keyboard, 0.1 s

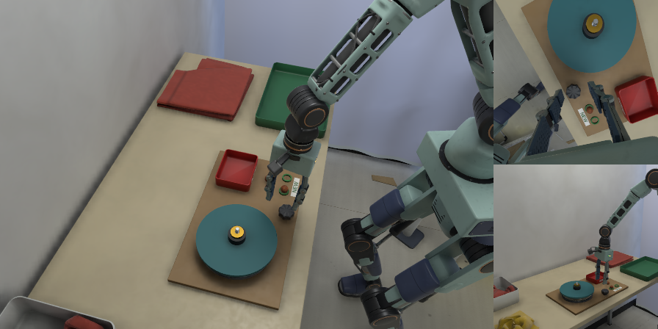R 129 782 586, -5 100 -5, -92 -3 40, 56. Base. Camera 900, 4 75 66, 100 -5 0

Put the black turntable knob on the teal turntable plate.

> d6 f9 w4 i1 q3 l1
